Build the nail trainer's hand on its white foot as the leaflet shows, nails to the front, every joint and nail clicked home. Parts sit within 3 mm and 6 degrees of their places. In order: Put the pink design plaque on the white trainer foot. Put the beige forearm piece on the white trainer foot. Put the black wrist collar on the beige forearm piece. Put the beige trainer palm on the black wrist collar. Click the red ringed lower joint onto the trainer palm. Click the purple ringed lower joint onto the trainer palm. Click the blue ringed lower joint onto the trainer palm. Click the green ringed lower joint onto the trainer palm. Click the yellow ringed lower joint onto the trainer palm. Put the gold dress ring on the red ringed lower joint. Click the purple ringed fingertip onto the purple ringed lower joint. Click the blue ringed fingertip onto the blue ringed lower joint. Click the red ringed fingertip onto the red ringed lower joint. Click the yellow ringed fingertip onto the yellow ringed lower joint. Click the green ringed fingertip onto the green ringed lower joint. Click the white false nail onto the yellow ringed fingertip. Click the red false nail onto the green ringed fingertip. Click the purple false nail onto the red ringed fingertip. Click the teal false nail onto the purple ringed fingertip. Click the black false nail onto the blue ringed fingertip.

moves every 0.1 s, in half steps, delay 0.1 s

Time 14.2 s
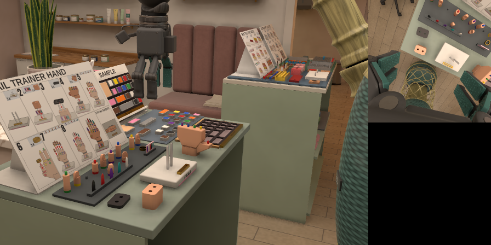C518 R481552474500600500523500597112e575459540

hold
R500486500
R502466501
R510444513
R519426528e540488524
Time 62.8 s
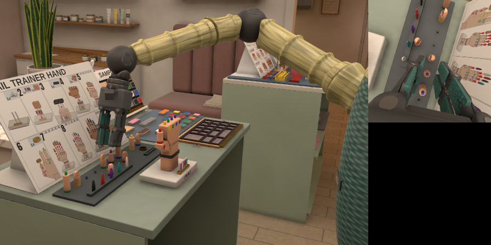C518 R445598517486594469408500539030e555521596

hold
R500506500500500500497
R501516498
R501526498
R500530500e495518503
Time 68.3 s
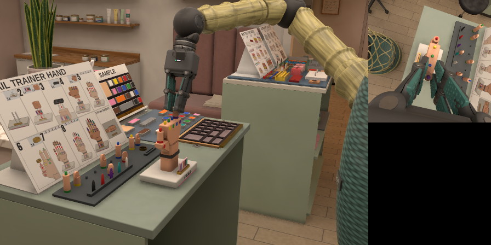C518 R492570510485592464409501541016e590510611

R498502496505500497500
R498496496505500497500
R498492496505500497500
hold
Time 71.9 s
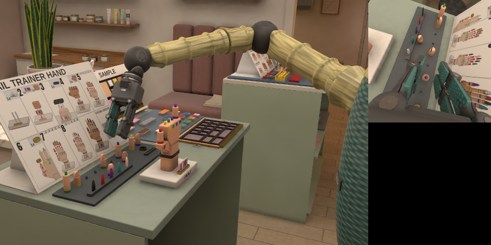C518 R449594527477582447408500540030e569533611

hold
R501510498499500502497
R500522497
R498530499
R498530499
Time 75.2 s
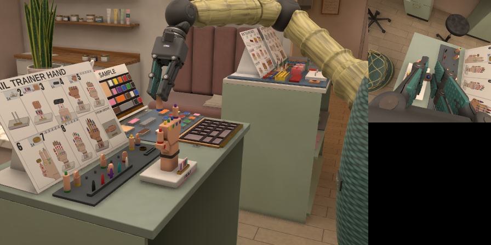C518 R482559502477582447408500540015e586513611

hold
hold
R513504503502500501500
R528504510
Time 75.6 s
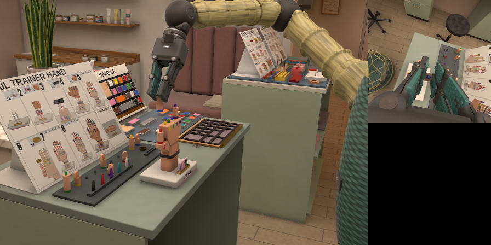C518 R482559502477582447408500540015e586513611

R537502514
R536504513502500501500
R524512509
R512516502
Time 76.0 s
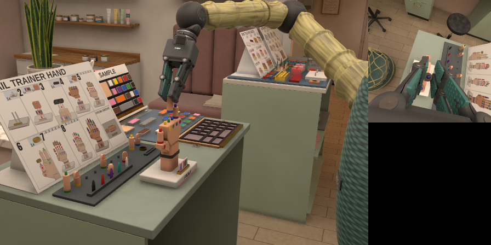C518 R489560505475582448409498540015e592515615

R503516500
R501512498
R501510498
R501512498
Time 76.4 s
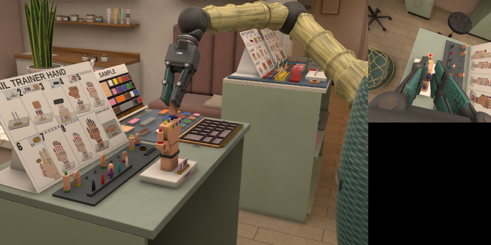C518 R490564505476582448408498540015e593516616

R500514500e498510503
R500516500e496512502
R498520499e496508502
R498520499e494504501
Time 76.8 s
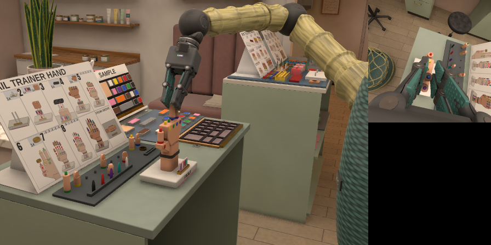C518 R490565505475582448408498540016e593517616

R498516499e496502499
Re497502500
hold
hold
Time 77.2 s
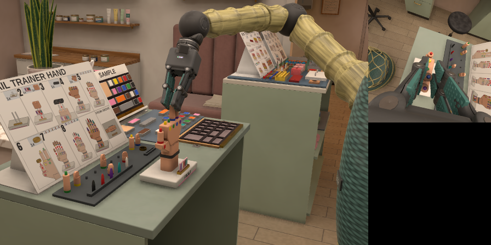C518 R490566505475582448408498540015e593517616

R500508497
R500502497
R498496499
R498492499
hold
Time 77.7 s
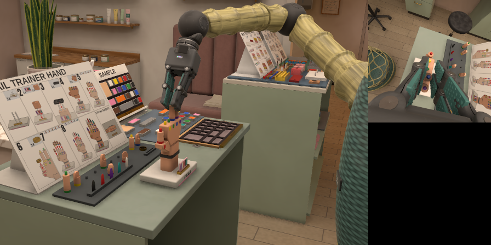C518 R490566505476582448408499540016e593517616

R501496498
hold
hold
R500502500
R500506500500498500511
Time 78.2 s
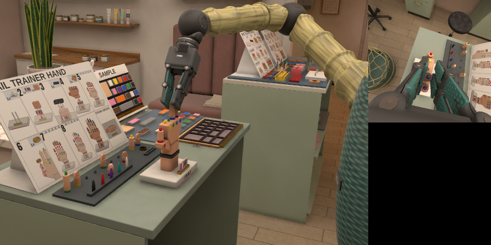C518 R490565505476582448408498540016e593517616

hold
hold
hold
hold
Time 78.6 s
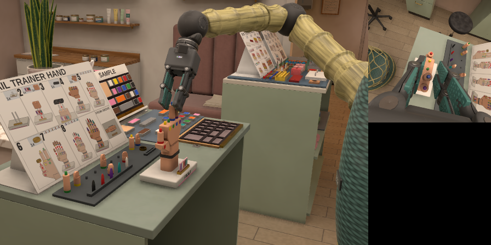C518 R490566505476582448408498539027e593517616

hold
R501482498
R500464497
R491452493503500500500
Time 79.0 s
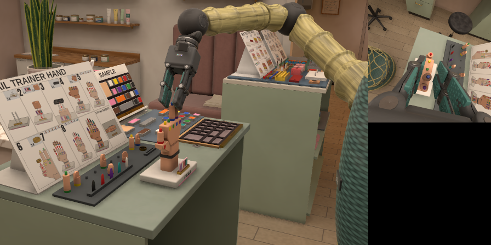C518 R490563505476582448408498539027e593517616

R474452485505500497500e473472476
R439472464512500494500e431460448
R405500445516500492500
R390524436519500492500
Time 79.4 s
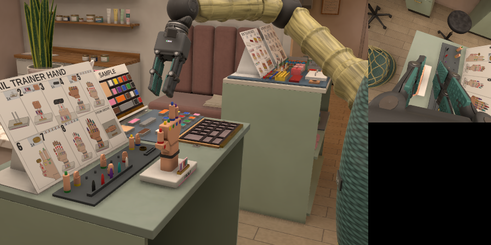C518 R481556500479586453408499539027e586510609

R392542437519502492500
R397558444518502494500e386484402
R397568446518500494503e389500405
R400574446518500494500e393510400
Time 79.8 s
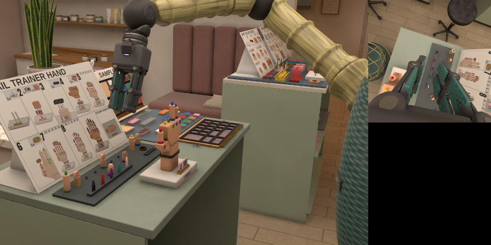C518 R458566487485593465408500539027e560502588

R401576445518502494500e401516396
R404574447517502495500e405524391
R406572448517502495500e412530392
R420566457514502496500e426534406
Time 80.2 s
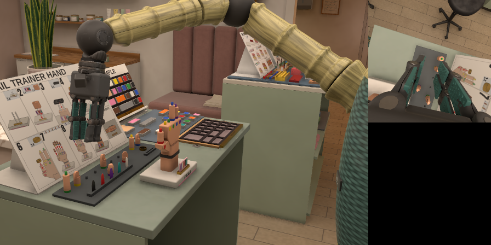C518 R436581476491597477408501539030e538506565

R438560466511500499500e444534425
R465548483507500501500e467526458
R488538496
R499520502
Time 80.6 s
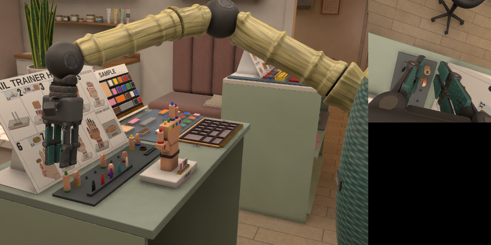C518 R425593469494599484408500540030e525514549

R502508501
hold
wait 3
R499500502
hold
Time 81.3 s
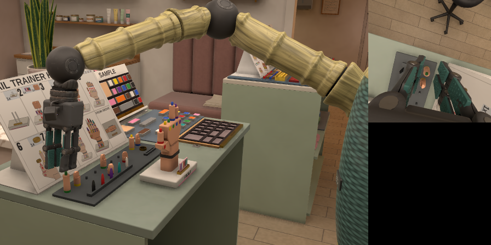C518 R425595470493598484408500540030e524514549

hold
hold
R503510500500500500497
R503522500
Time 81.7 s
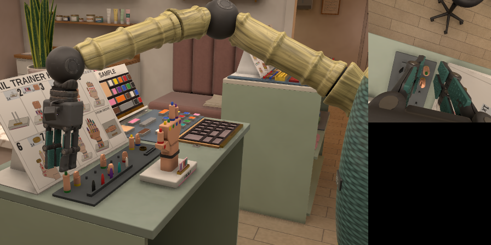C518 R425595470493598484408500540030e524514549

R501528498
R500528497
R501526498
R500520500
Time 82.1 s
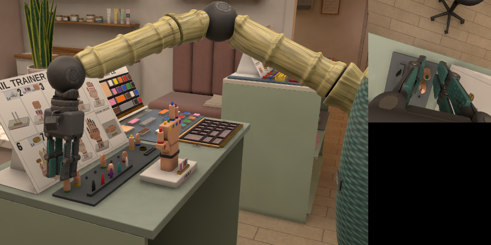C518 R425601470493598484408500540027e523516549

R500512500
hold
hold
R502498501500500500473
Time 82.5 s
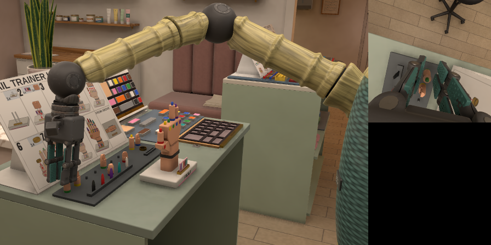C518 R425604470493598484408500540027e523517549

hold
R500500500
hold
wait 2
R500482500e502498501
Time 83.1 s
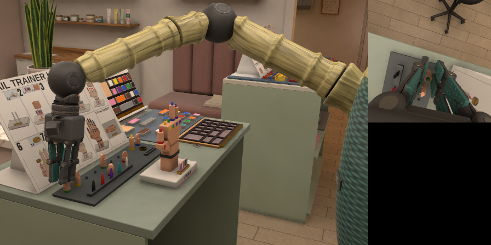C518 R425604470493598484408500540016e523517549

R504462501e509488505
R530444514e525468523
R559436526e546450544
R581430539e561444561
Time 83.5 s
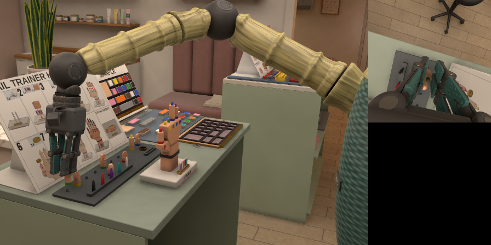C518 R428597471493598484408500540016e526514552

R593432543e571446569
R596432546e576450568
R599432545e580454566
R601430547501502496500e583458566
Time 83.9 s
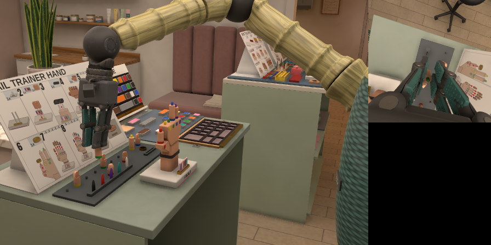C518 R446582480491598484408499540016e541502566

R599432545e584464561
R596434546e586470558
R595436545e586476556
R583444540e576482550
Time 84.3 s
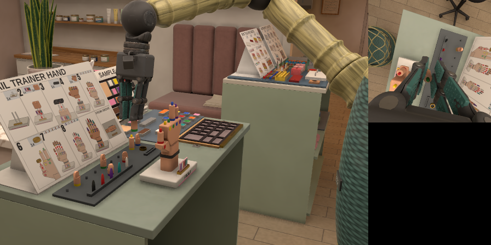C518 R468567490492598484409499541016e560493580

R568460531e561488538
R539492518e533498523
R515516507501500498500e508506512
R502518501
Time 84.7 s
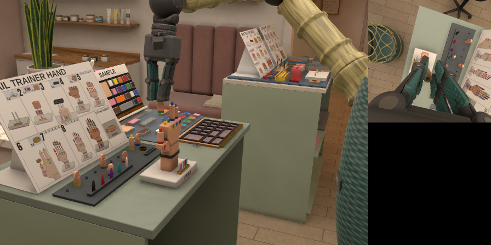C518 R482559497492598484409500541016e574491589

hold
hold
hold
R501500498
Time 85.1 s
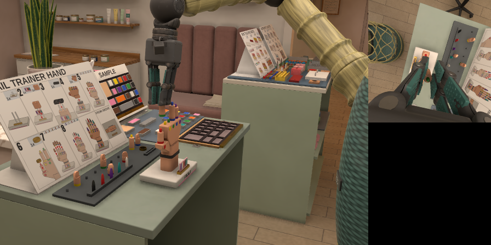C518 R483561497493599484409500541016e573491589

hold
R504500501
R512502504
R519504505499500502500
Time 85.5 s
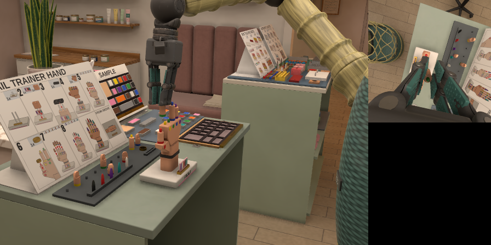C518 R483562497493599484409500541016e574491589

R522504505500498503500
R516504505
R506508502
R500512500
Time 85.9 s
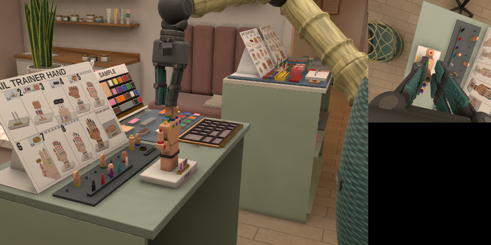C518 R487563499491598484408498540016e577492592

R498512499
R500512497
R501514498
R500516500
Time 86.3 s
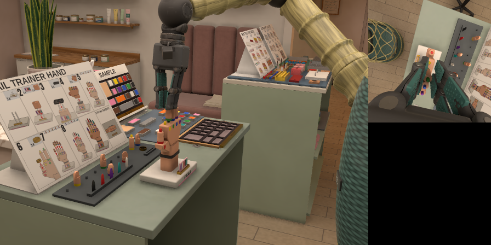C518 R487565498492598484408499540016e576492592

R500520500
R500520500
hold
hold
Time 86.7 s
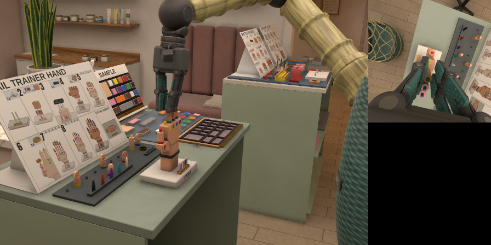C518 R487566498491598485408498540016e576492592

R500508500
R500502500
R500496500
R500492500
hold
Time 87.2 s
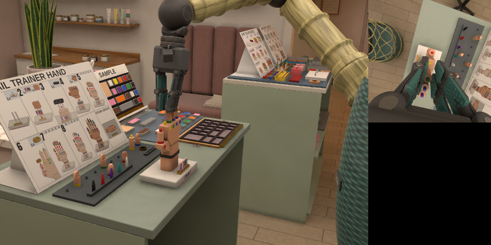C518 R487566499492598485408499540016e576492592

hold
hold
R498502499
R501506498500500500511e495508503
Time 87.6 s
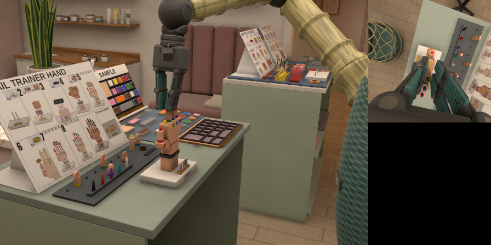C518 R487566499492598484408499540016e577492592

R501506498
R500500500
hold
hold
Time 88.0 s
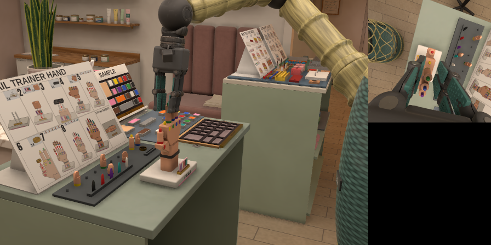C518 R487566499492598484408499540027e576493592

hold
hold
R501482498
R500464500
R495452506
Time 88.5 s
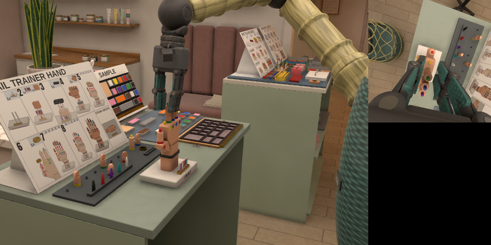C518 R487565499492598484408499540027e577492592

R486454517
R468476544502500497500e499508507
R451500568504500498500e490522513
R444530578504500498500e485530516
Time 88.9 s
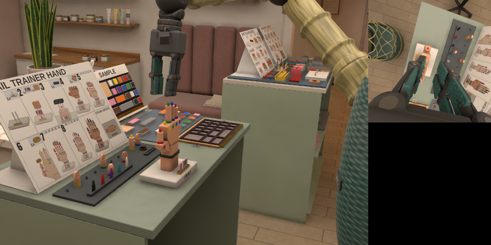C518 R484556503492599485408499540027e578491592

R448548576504500498500e482532516
R451560568504500498500e480534515
R455568564504500498503e480534512
R456572562506500499500e478534511
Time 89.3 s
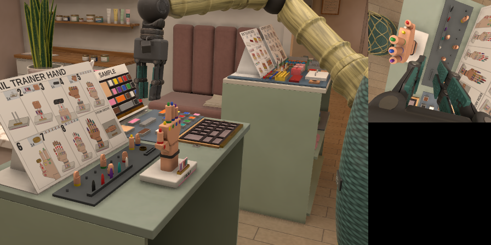C518 R472565520494599487408500540027e574498596

R457570560e478536511
R457572560503500500500e477536510
R459572562504500498500e475536509
R462568554e477534507
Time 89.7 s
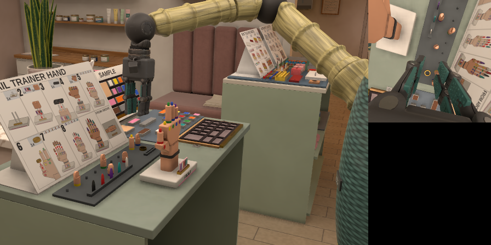C518 R463581534496599490408500540030e569506598

R471564540504500501500e481530505
R484550523
R494536508
R498518499
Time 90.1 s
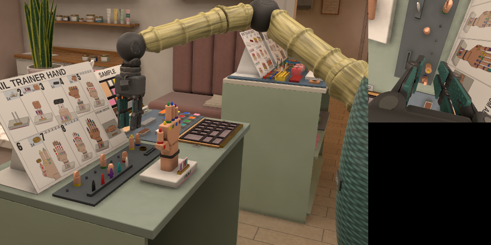C518 R457594543497600492408500540030e565513599

hold
hold
hold
hold
R500500500
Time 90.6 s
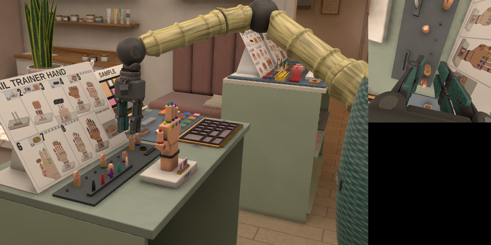C518 R456597543496600492408500540030e564514599

R500506500500500500497
R501516498
R501526498
R498530499
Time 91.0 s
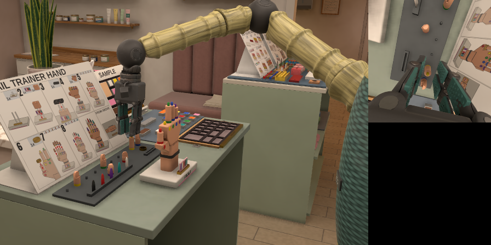C518 R456599543496600492408500540027e564514599

R498528499
R501524498
R501516498
R501508498
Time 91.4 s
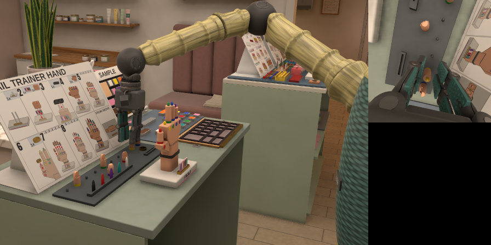C518 R456605543496600492408500540027e563516599

Re499508504
hold
R500498500500500500473
hold
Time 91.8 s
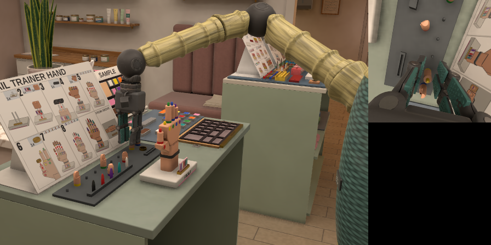C518 R456606543496600492408500540026e563517600

hold
hold
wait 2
R500478497
R502456494
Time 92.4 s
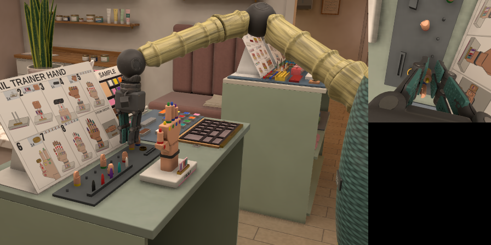C518 R456605543496600492408500540016e563517600

R514438473
R527432447e513466487
R535426430e512462484
R538428426
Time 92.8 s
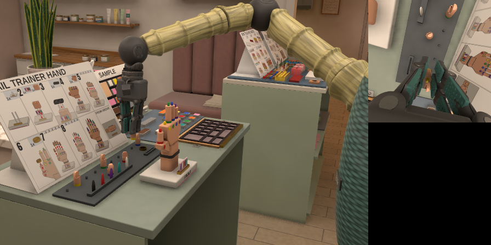C518 R459594537496600492408499540016e565511598

R538428426
R538430426
R538428426e507460475
R538430426500502497500e507462475
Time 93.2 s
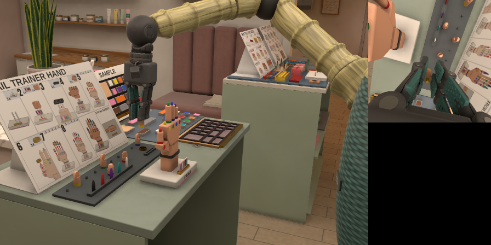C518 R468578521496600492408499540016e568501593

R538430426e508460471
R538430426e508458468
R537430425e508458468
R537440425e506462467
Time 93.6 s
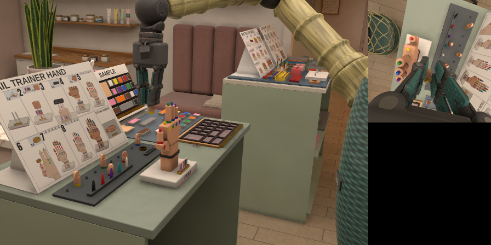C518 R476562505496600492409500541016e570492587

R532484436
R524528453
R513546474
R503540492
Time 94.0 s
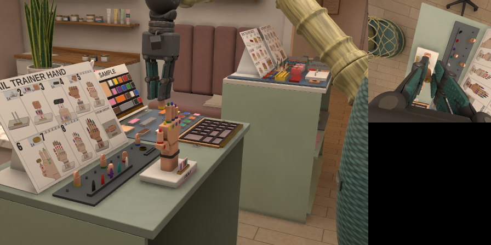C518 R483558491497600493409500541016e569486580

R500522500
hold
hold
hold
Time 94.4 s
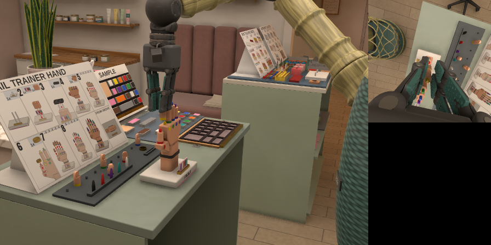C518 R483564490497600492409500541016e568487580

hold
R503502502503500500500
R505504507505500497500
R505504507507500495500
R502504507505500497500
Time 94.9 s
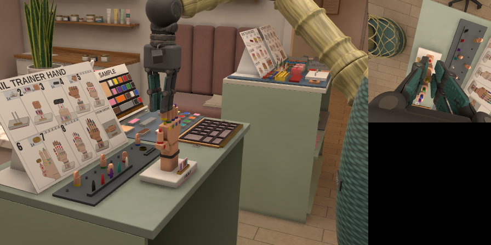C518 R484564491498600494409501541016e568486580

R502506504e496504502
R502510501501500498500e495508503
R500512500e496506502
R500512500
